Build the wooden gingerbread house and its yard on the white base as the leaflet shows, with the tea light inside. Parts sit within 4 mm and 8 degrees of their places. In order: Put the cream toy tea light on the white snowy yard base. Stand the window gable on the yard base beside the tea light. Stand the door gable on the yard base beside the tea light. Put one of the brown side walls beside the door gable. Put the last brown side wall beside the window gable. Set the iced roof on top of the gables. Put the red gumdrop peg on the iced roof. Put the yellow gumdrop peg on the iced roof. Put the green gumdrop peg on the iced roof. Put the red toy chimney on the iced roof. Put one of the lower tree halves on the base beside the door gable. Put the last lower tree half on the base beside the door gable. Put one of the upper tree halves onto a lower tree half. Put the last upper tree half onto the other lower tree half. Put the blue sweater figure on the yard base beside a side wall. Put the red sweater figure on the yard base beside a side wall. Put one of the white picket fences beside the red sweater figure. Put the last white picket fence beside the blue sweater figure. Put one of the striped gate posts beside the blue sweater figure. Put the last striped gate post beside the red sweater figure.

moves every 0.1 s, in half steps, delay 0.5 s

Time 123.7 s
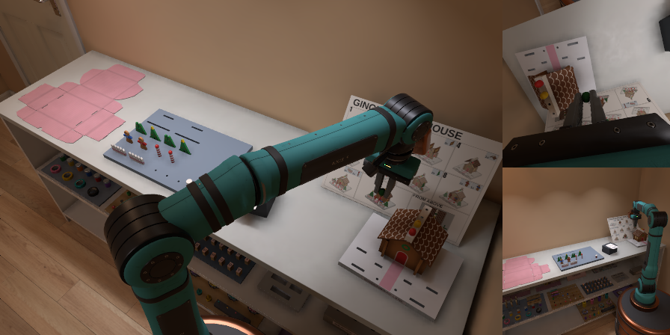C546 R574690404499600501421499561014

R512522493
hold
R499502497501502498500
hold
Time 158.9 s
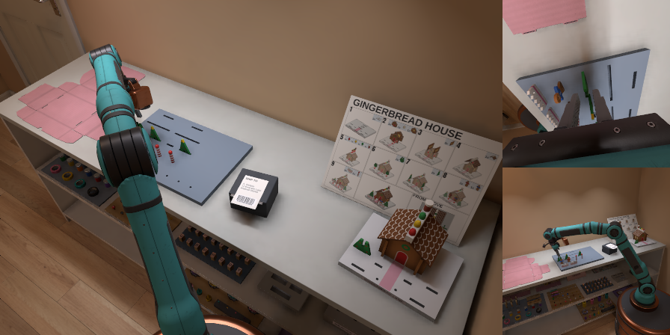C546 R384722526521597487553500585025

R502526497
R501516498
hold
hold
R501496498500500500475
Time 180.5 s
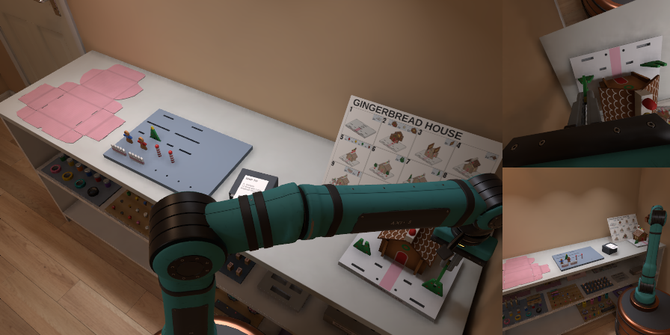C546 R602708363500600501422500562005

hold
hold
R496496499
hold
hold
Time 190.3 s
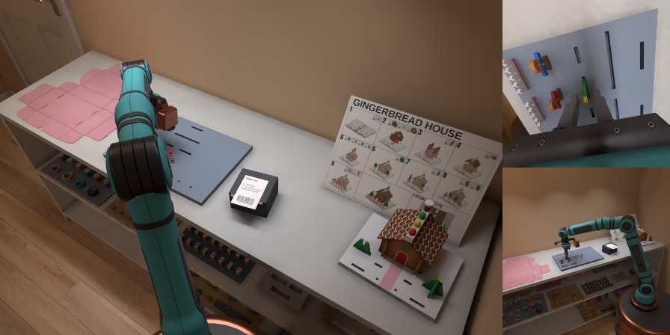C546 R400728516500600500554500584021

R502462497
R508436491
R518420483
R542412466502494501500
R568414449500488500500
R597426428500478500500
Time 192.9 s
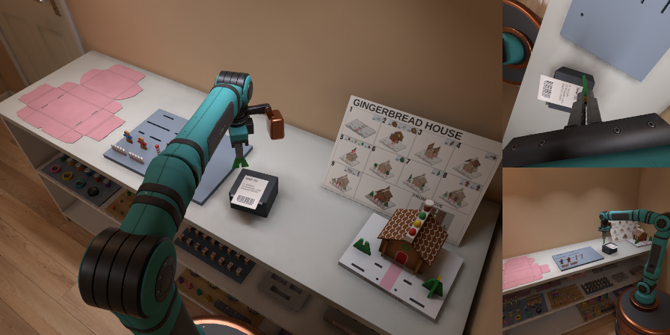C546 R486703452500600500478499598005

R637500397499462497500
R637500397498462499500
R639500398498464499500
R637502400498464499500
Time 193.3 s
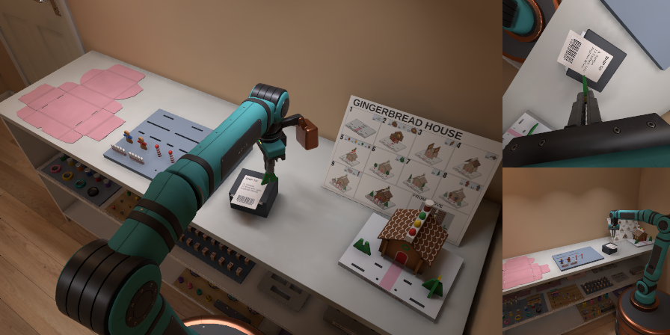C546 R505703438500600501462499592005

R636504399499464497500
R631506402499466497500
R623508407498472496500
R603512422498480496500
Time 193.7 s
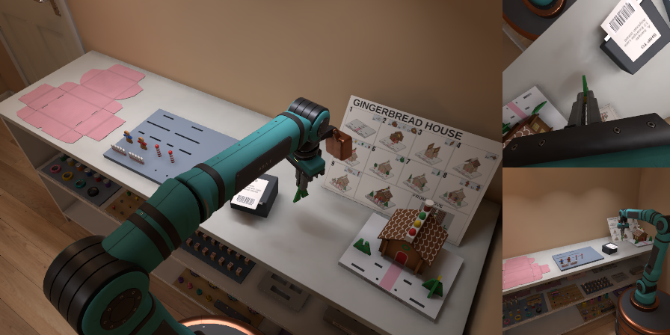C546 R529703420499600501441499581005

R580516438497488498500
R551522460498494499500
R527526477
R511522491
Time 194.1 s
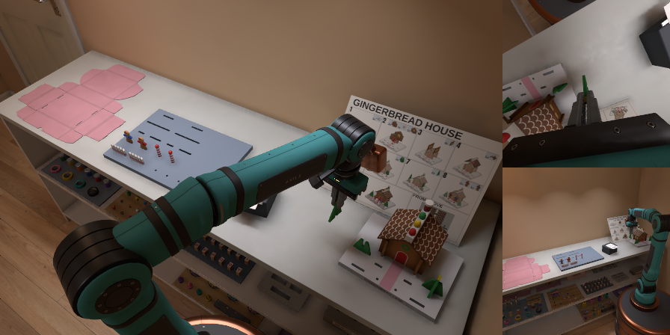C546 R548704406499600502428498569005

hold
hold
hold
hold
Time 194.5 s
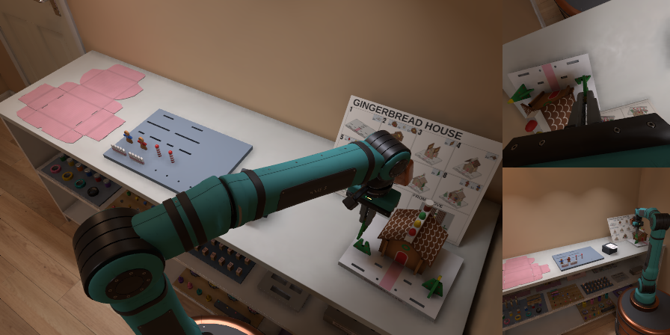C546 R563707394500600501422500562005

hold
hold
R494498501
hold
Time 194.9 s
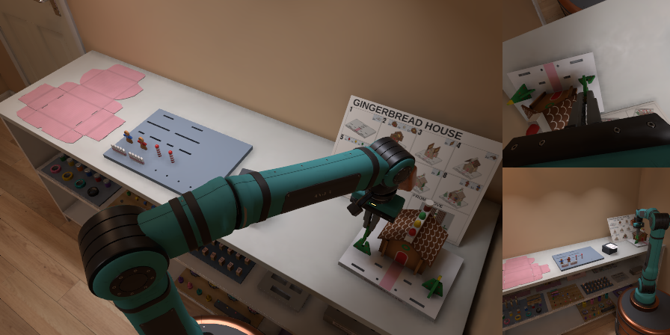C546 R564710394500600501422500562005

hold
R497498498
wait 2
R497506498
R497514498
R497520498
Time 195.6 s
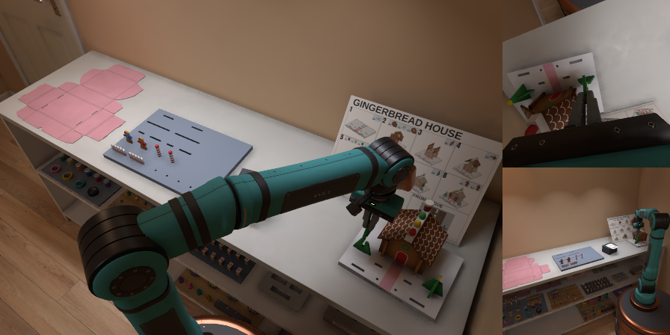C546 R564710394500600501422500562005

R498522499
R498524499
R498526499
R497528498
R497528498
R498526499
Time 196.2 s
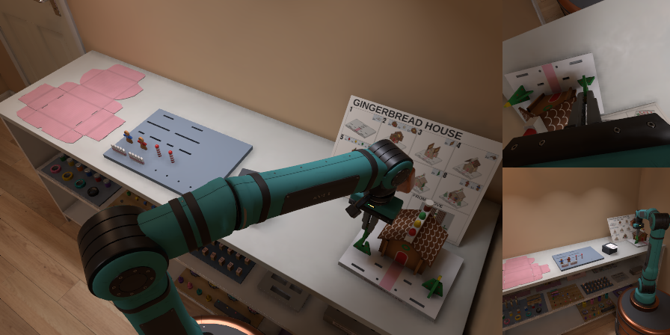C546 R564712394500600500422500562005

R498524499
R498524499
R498524499
R498520499
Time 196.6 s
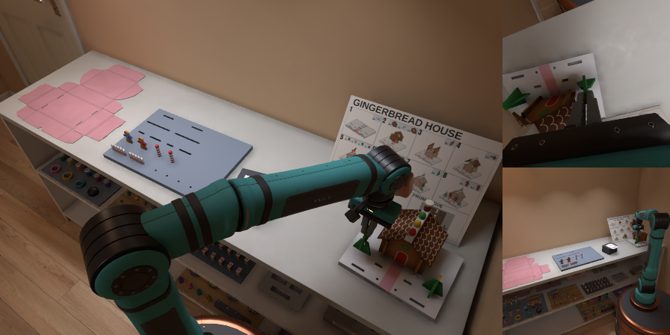C546 R564716394500600500422500562005

R498516499
hold
hold
hold
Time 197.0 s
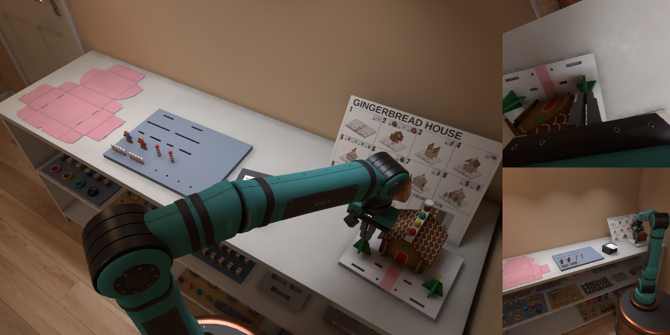C546 R564721394500600500422500562005

hold
R498498499500500500513
hold
hold
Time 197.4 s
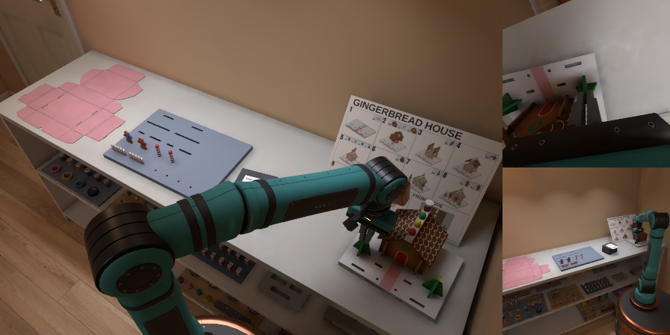C546 R564724394500600501422500562005

hold
R497486498
R497464498
R492448502
R482440509
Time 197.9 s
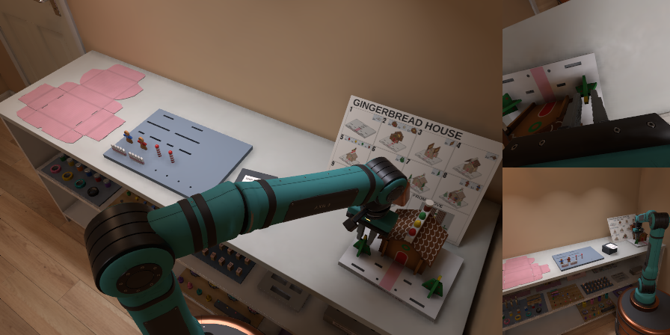C546 R564724394500600500422500562018

R459446525500504500500
R429456541500508500500
R399466560499516502500
R375472575499524502500
R361480585499530502503
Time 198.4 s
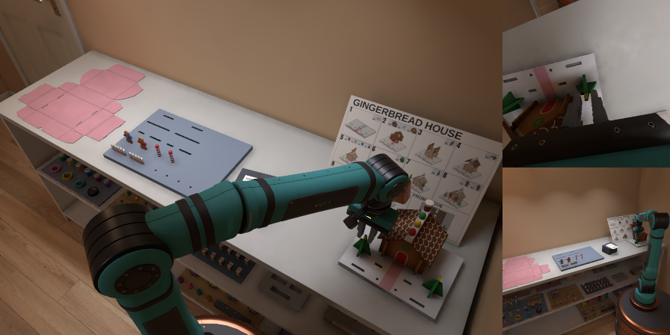C546 R564721394500600500422500562018

R353486589498534503500
R350490590499536504500
R350492590499536504500
R350494590499536504500
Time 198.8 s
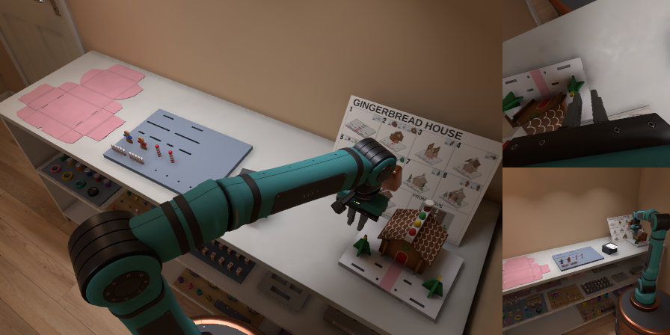C546 R555713400500600500424500565018

R348496590499536504500
R349498591499536504503
R349500591501534506500
R349500591501534506504
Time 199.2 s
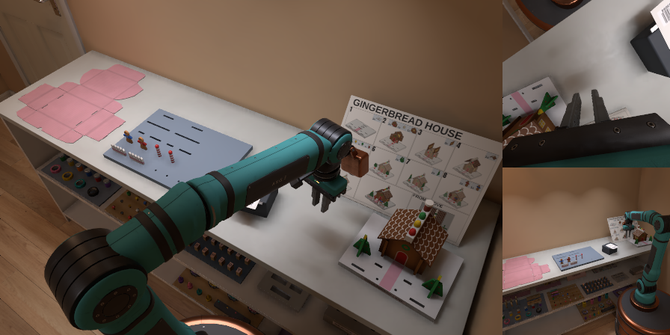C546 R533711414499600499437501578021

R349500591501534506500
R349500591499536504500
R351498593501536506500
R350498594501536506500
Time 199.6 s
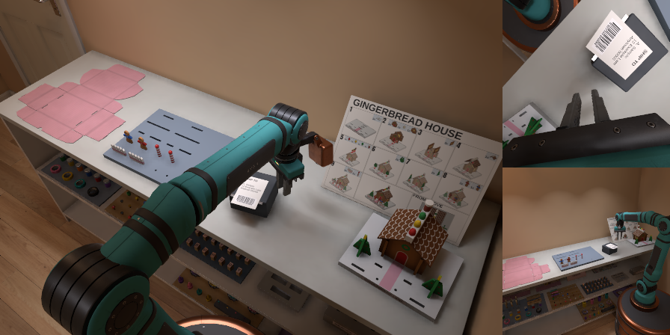C546 R506710430498600498456501590024

R348498593501536506500
R348500593500536507500
R349498591500536507500
R351500593500536507500
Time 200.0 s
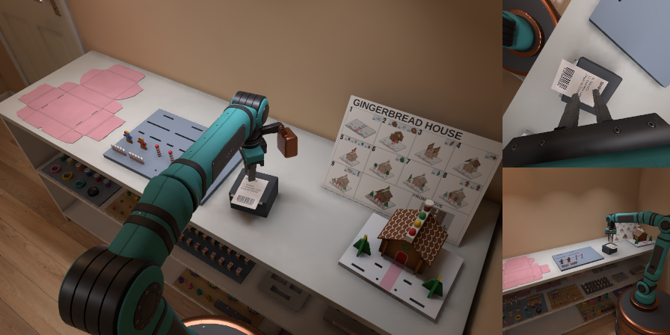C546 R482710445496600498473501596025

R351498593501536506500
R350500594501534506500
R350500594501534506500
R351500593501534506500
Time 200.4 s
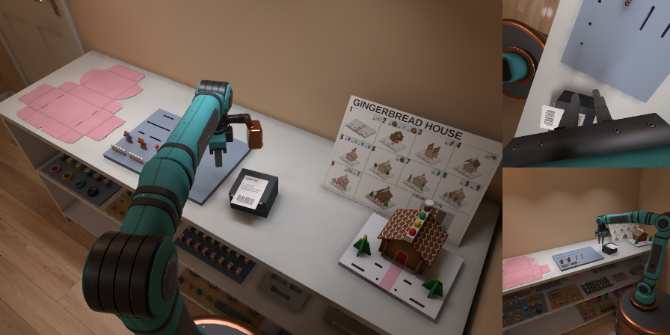C546 R459710460494600499493500600025

R351500593503536507500
R351502593504536505500
R350506594504536505500
R351510595501536506500
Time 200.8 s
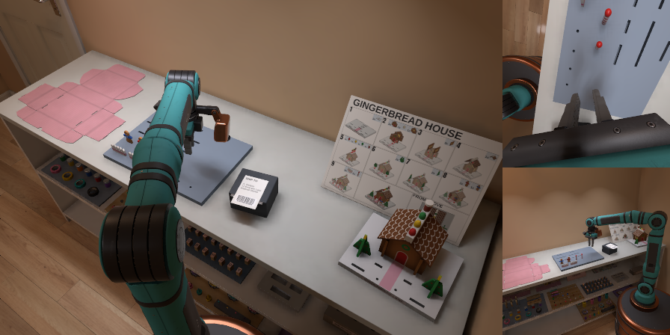C546 R435710475492600501513500599025

R353516594501534506500
R362524588501530506500
R374532579502524504500
R400540563502516504500
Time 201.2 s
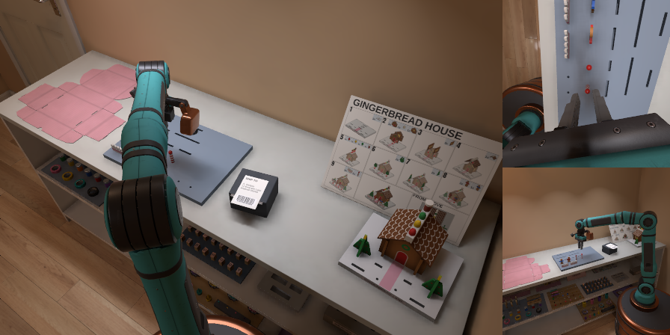C546 R411710490490599504532500595025

R432544544
R462538525
R486524510502502501500
hold
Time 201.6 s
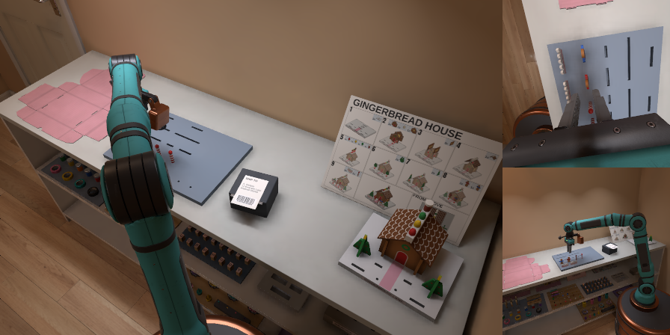C546 R391713503489599506547500588025

R500502500
hold
hold
hold
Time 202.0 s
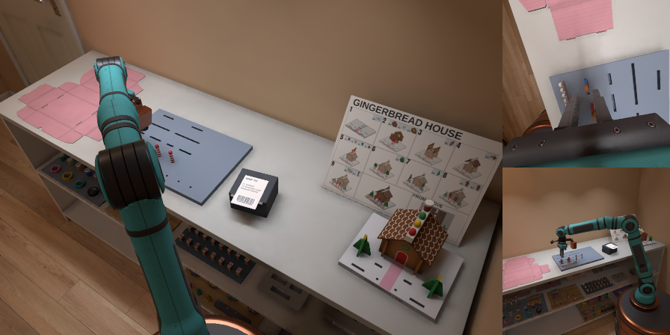C546 R377720512489599507553500585025

R502496497
R505496496
hold
hold
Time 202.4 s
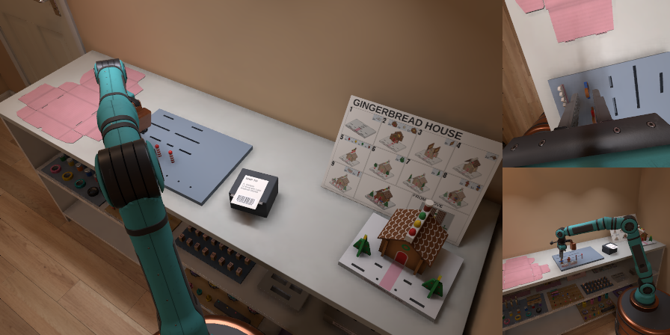C546 R377721512489599507554500584025

hold
hold
R501514498
R501532498
R501544498
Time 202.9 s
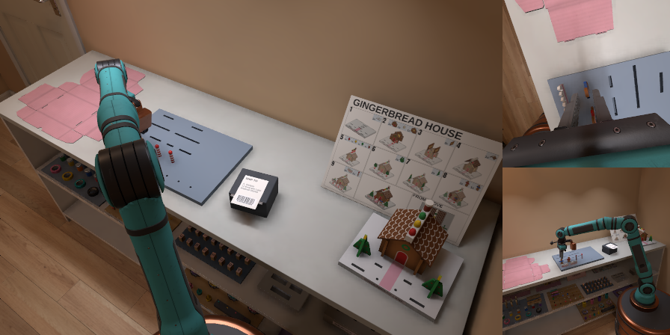C546 R377721512489599507554500584025

R501542498
R502528497
hold
hold
R501498498500500500475
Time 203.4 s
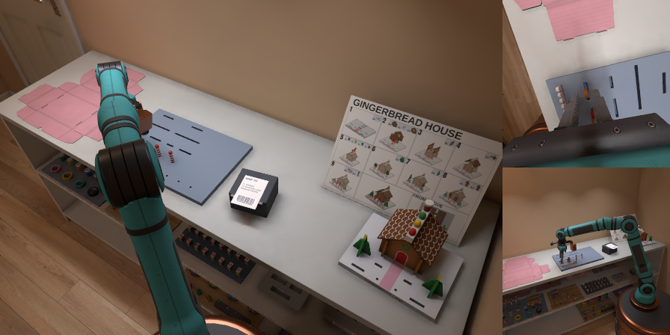C546 R377725512489599507554500584025

hold
hold
hold
hold
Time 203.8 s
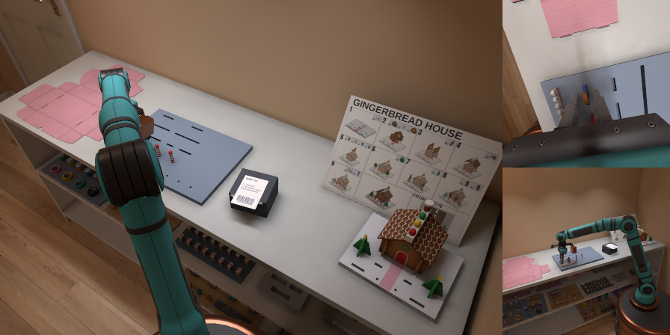C546 R377729512489599507554500584025

hold
R501480498
R502460497
R506430494
R515406488
R534390475
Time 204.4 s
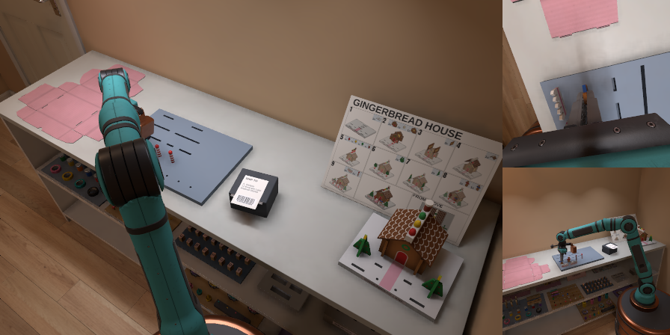C546 R377729512489599507554500584005

R558382460
R586392440
R610406427500502500500
R625428415
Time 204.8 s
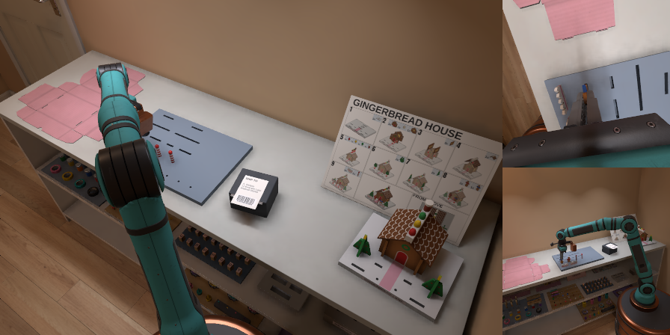C546 R378721512489599507554500584005

R634446409500502500500
R639462405500502500500
R640472404
R642482403
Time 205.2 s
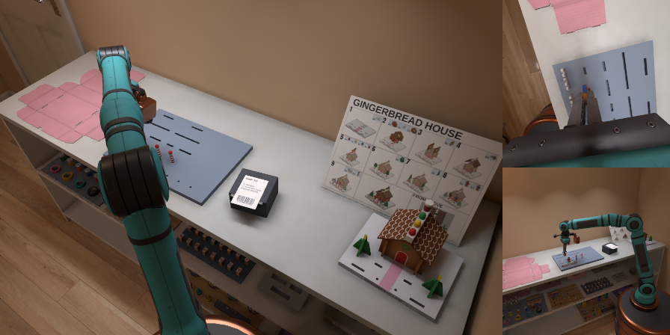C546 R389704504488599508554500584005

R644490401499502497500
R645494402
R644498401499504497500
R644498401
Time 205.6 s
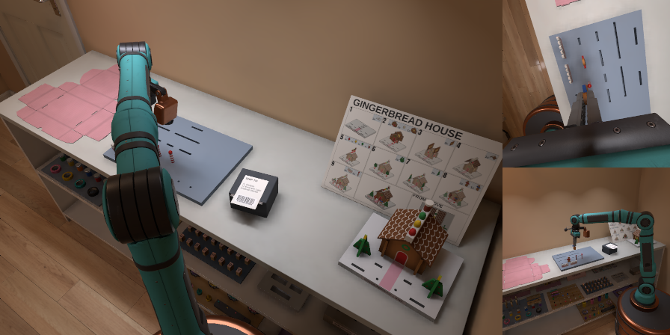C546 R411696490488599508555500584005

R644500401
R644498401500502500500
R642500403
R642498403
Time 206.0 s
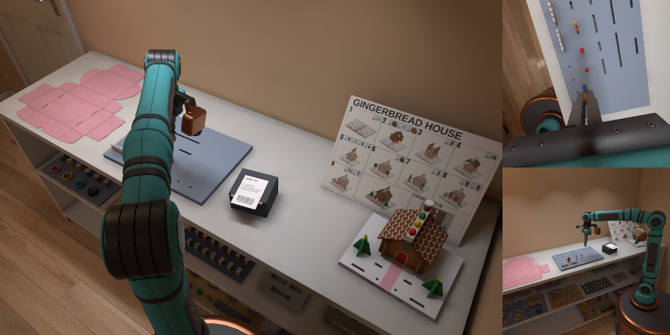C546 R431695476488599508555500583005

R644498404499502497500
R645500402499504497500
R644500401
R644500401
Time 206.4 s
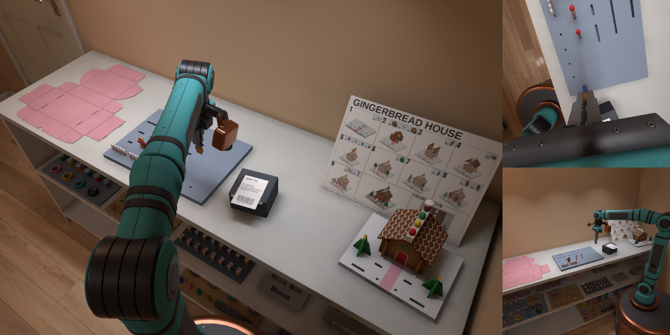C546 R456695459487599509557500582005

R642498403
R642498403498502496500
R642500403
R644500401498504499500
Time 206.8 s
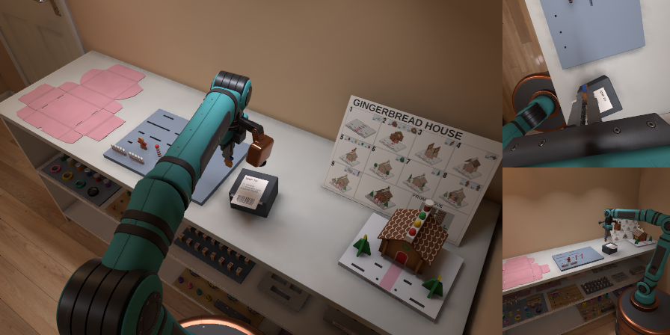C546 R479695444487599509558500582005

R645500402
R645500402498504499500
R645500402
R644500401
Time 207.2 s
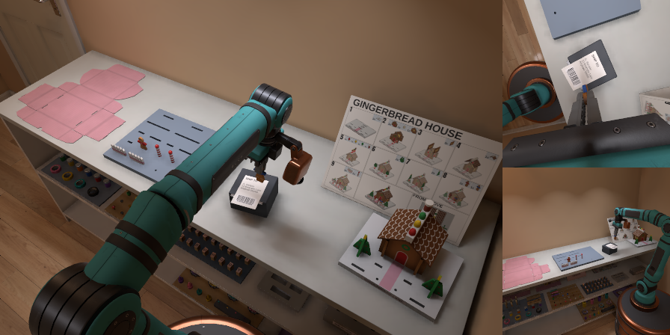C546 R499695430488599509558500581005

R644498401
R645500402499502497500
R645500402
R645500402498502499500
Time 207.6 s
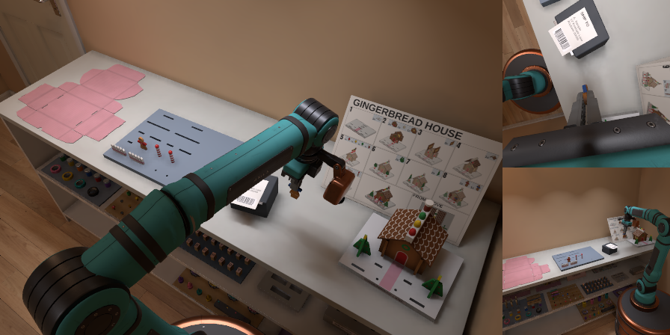C546 R522695415487599510560500580005

R644500401498502499500
R642498403
R639502405498502499500
R625514415498502499500
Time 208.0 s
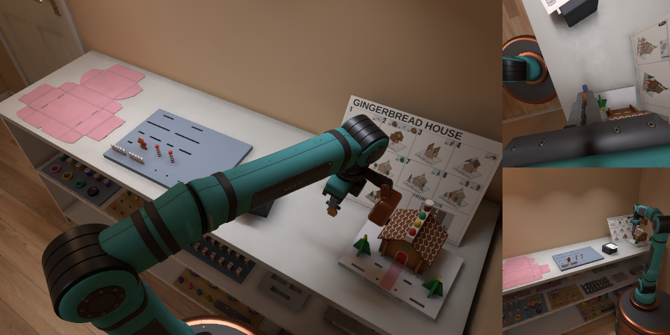C546 R547695397488599510560499580005

R608532426
R585564442498502499500
R565594454
R545614470
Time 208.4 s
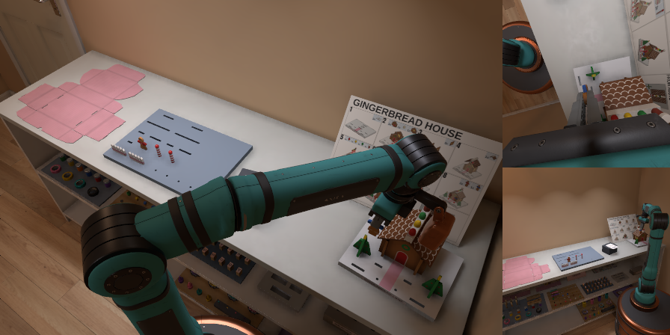C546 R567695384488599510561499579005

R525616481
R511598491
R503572495
R499540497
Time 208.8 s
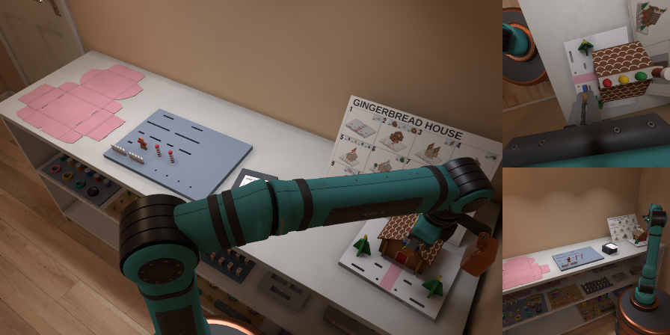C546 R585703372488599510562500579005

R498518499
hold
hold
hold
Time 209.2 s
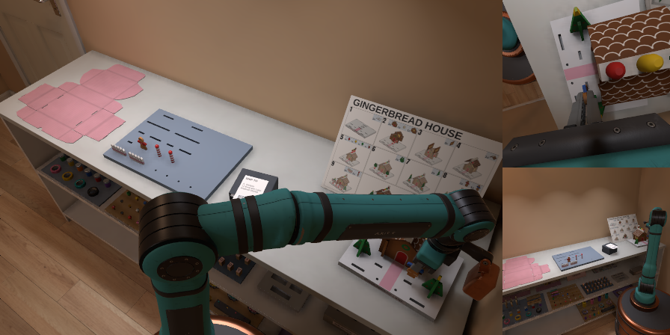C546 R589719369488599509562500579005

hold
hold
R496496499
hold
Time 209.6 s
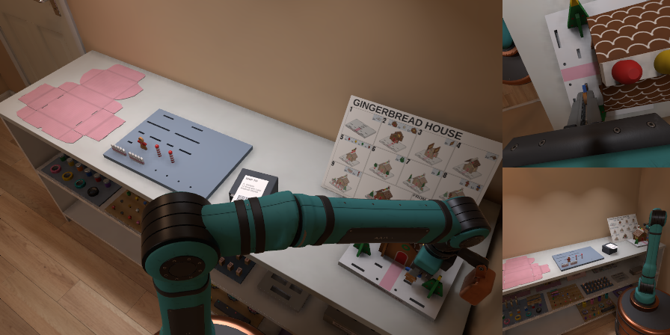C546 R589723369488599509562500578005

R494498498
hold
R497498498
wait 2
R498500499
R498504499
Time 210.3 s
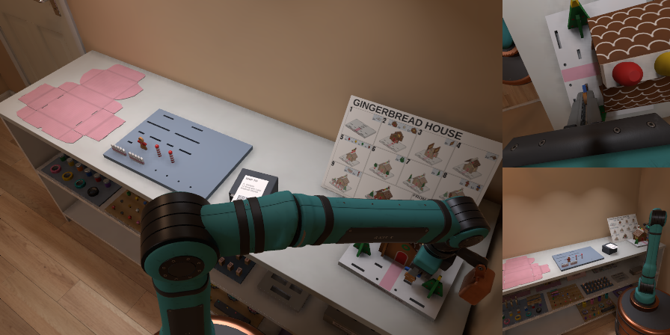C546 R588723369488599509562500578005

R498508499
R498512499
R498512499
R498512499
R498512499499500497500
R498512499
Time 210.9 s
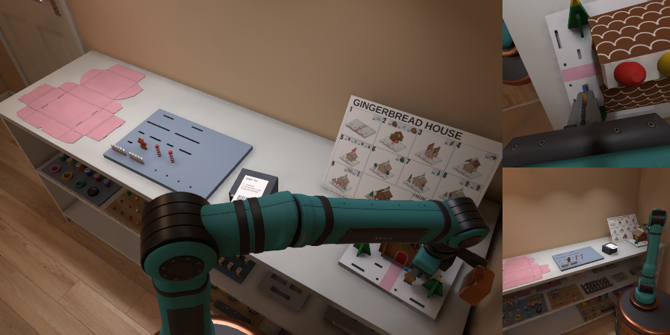C546 R588724369488599509562500578005

R498512499
R497512498
R498512499
R498512499
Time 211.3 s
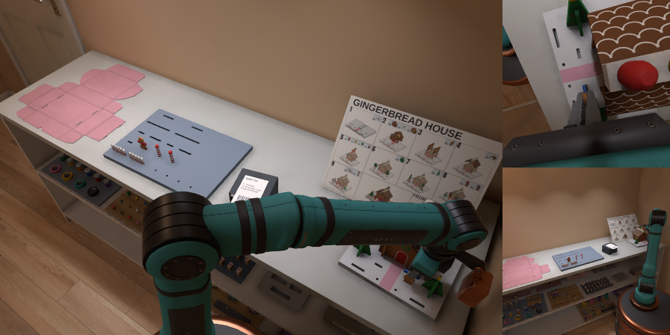C546 R588726369488599509562500578005

hold
R498498499
hold
hold
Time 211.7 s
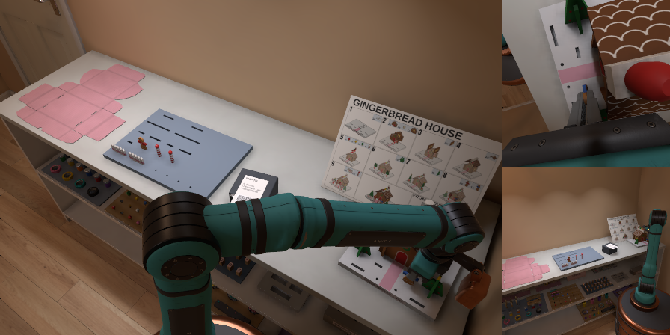C546 R588728369489599509562500578005

hold
hold
hold
R498498499500500500511
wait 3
R497494498
R497478498
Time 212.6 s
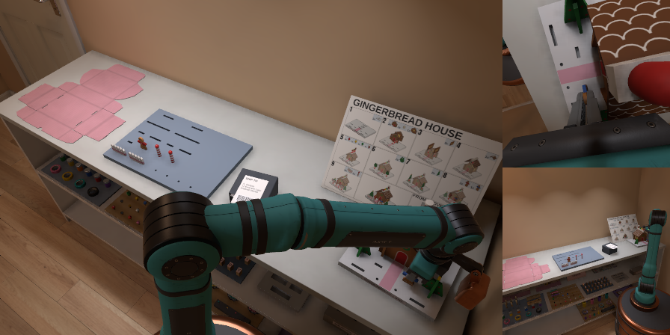C546 R588729369489599509562500578005

R496456499
R487438498
R471430500500498500500
R437434501502488501500
R401440503502474501500
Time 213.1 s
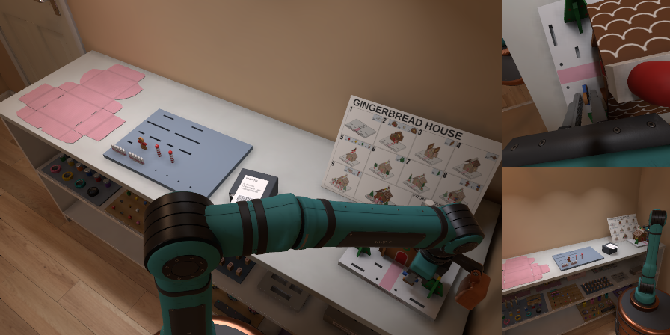C546 R588729369489599509562500578016

R365456508501458503500
R344468513501444503503
R333482523501436503500
R330490530501432503500
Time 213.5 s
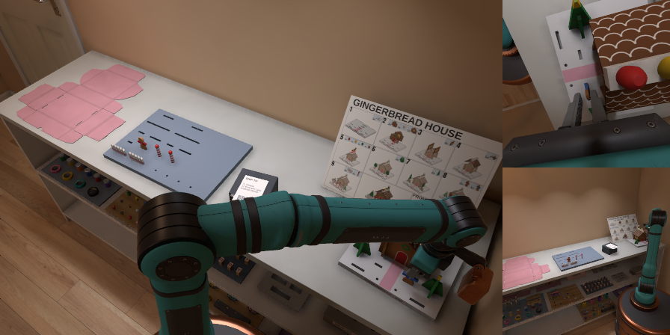C546 R586720369489599509562500579016

R330496538501432503500
R332498546501432503500
R335498555502432504500
R339498563502432504503
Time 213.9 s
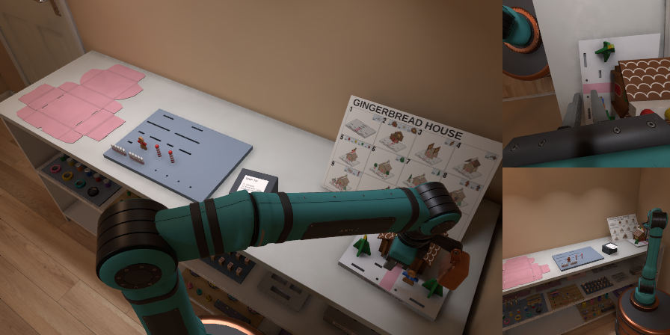C546 R566713371487599506542500591019

R347498570501432506500
R354498573499434504500
R364500577499438504500
R373498578499440504500
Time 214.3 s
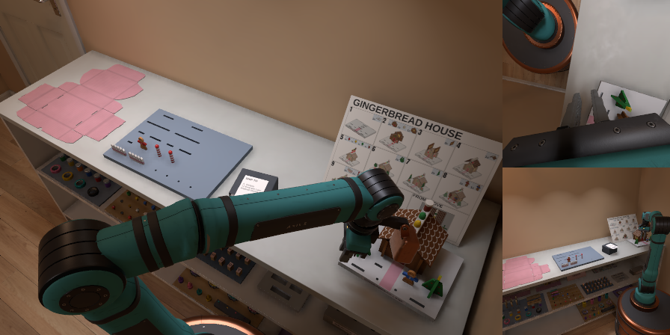C546 R542712377485599501510501599019

R379498580502442504500
R384498583502444504503
R387498585502444504500
R388500591499442504500
